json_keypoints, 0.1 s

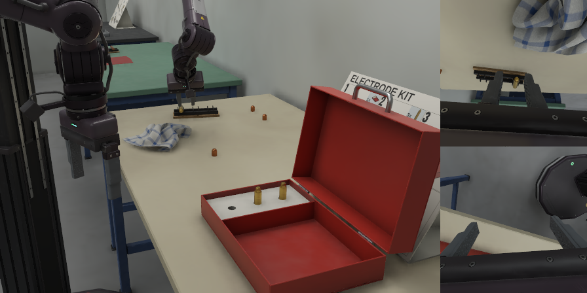R 336 -336 993, 0 0 -100, -87 50 0, 110. L 232 423 924, -20 56 -80, -92 -38 -4, 32. Base. Camera 747 -990 1333, -26 90 -35, 96 27 -1
{"right": {"points": [335.5, -336.1, 1112.7, 392.1, -368.3, 992.8, 279.2, -303.7, 992.7]}, "left": {"points": [255.3, 355.8, 1020.5, 207.7, 413.0, 922.9, 255.7, 432.8, 924.9]}, "base": [0.0, 0.0, 0.000]}

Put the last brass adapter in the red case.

{"right": {"points": [335.4, -336.0, 1112.7, 391.9, -368.2, 992.7, 279.1, -303.6, 992.6]}, "left": {"points": [232.5, 393.5, 1009.4, 179.2, 458.2, 919.7, 227.3, 477.7, 920.2]}}
